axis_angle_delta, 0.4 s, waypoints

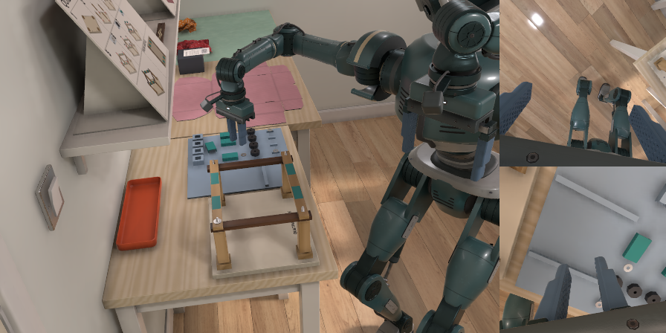R 348 -455 129, 0 0 -100, 7 -100 0, 28. L 449 214 398, 0 0 -100, 0 -100 0, 110. Base. Camera 1086 547 840, -51 -66 -55, -76 65 -8

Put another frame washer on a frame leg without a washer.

right position: -7.8 -7.8 -7.6; rotation: 0.00 0.02 -1.00 16.3
left position: 0.0 0.0 0.0
base: 0.0 0.0 0.0
